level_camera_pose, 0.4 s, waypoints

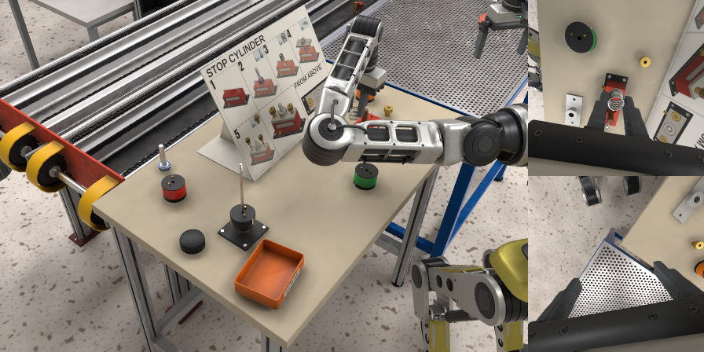R 610 687 1204, 0 100 0, -99 0 -17, 110. L 224 755 1044, 0 100 1, -78 0 63, 23. Base. Camera 1699, 0 68 73, 100 0 0
R652672551500600500401500483110 L556689511500600501422500563023 B500500500

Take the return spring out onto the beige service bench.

L550692502500600500422500563018
